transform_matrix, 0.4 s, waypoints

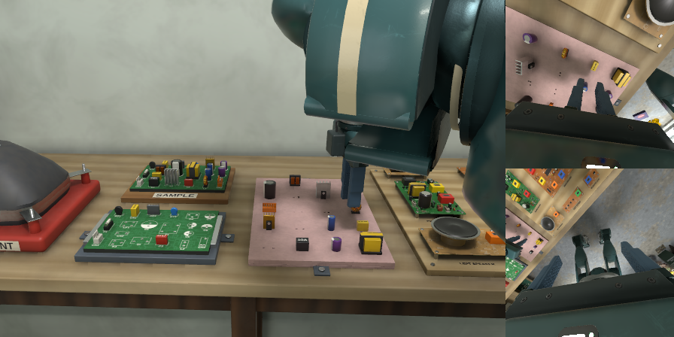R 352 -27 371, 0 0 -100, 0 -100 0, 110. L 358 349 65, 0 1 -100, -75 -66 0, 22. Base. Camera -282 120 372, 78 52 -36, 55 -83 0
right matrix: 1.000 -0.001 0.001 0.352 -0.001 -1.000 0.001 -0.027 0.001 -0.001 -1.000 0.371; gripper: 0.110
left matrix: 0.658 -0.753 -0.005 0.358 -0.753 -0.658 0.010 0.349 -0.011 -0.003 -1.000 0.065; gripper: 0.022
base: 0.000 0.000 0.000

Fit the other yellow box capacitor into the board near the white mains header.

right matrix: 1.000 -0.001 0.000 0.352 -0.001 -1.000 0.001 -0.027 0.000 -0.001 -1.000 0.372
left matrix: 0.518 -0.856 0.005 0.371 -0.856 -0.518 -0.001 0.326 0.004 -0.004 -1.000 0.036
